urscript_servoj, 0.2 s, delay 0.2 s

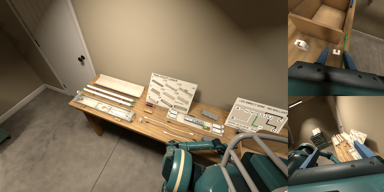R joints 51 44 9 111 -59 85 -7, 381 -216 537, 20 97 -12, 96 -22 -15, 110. L joints 36 4 -68 87 -128 52 -22, 367 -198 40, 5 -75 -66, -100 -7 1, 45. Torso joints 488. Base. Camera -121 315 1050, 61 22 -76, 35 -94 1
servoj([0.8944, 0.7620, 0.1625, 1.9322, -1.0334, 1.4891, -0.1160]) # right
rq_move(0) # right
servoj([0.6216, 0.0694, -1.1886, 1.5265, -2.2376, 0.9026, -0.3919]) # left
rq_move(150) # left
set_torso([0.488])
set_base([0.000, 0.000, 0.0000])

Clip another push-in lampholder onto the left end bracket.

servoj([0.6171, 0.0688, -1.1918, 1.5144, -2.2359, 0.8918, -0.4016]) # left
rq_move(243) # left
